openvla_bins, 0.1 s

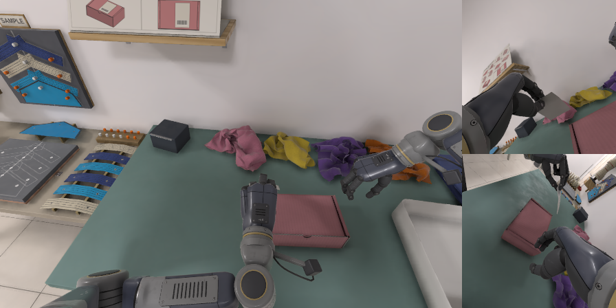R 354 110 625, 1 74 67, -100 -3 5, 36, tips 15 21 125, 24 72 125, 6 72 125, -10 40 66, -21 39 59. L 84 86 571, 9 -17 98, -7 98 18, 0, tips 15 -42 123, 23 -54 125, 7 -53 125, -10 -43 56, -22 -42 50. Base. Head 8 42. Camera 1421, 0 -74 -67

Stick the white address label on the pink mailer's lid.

128 128 128 128 128 128 96 128 128 128 128 128 128 128 128 128 128 128 128 128 128 128 145 130 127 128 126 127 0 128 128 128 128 128 128 128 128 128 128 128 128 128 128 128 128 128 128 128 128
